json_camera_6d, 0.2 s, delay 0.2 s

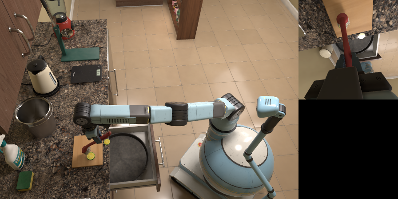R -261 204 1275, 17 62 76, -6 -77 64, 24. Camera 2237, 2 -61 -79
{"arm": {"position": [-0.261, 0.204, 1.275], "rotation": [-0.983, 0.156, 0.094, -0.061, -0.768, 0.638], "gripper": 0.024}}

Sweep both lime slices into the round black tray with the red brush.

{"arm": {"position": [-0.286, 0.216, 1.267], "rotation": [-0.987, 0.143, 0.075, -0.062, -0.762, 0.645], "gripper": 0.000}}
